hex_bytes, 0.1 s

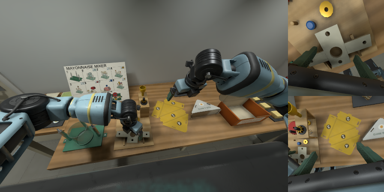R 178 332 342, -7 94 32, 97 -1 25, 109. L -65 533 250, 0 100 -1, 81 0 -59, 101. Base. Head -8 44. Camera 580, 0 69 72, 100 0 0

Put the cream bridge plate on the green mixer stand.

80080080080080080002C8097FF858800800800140800800800800800
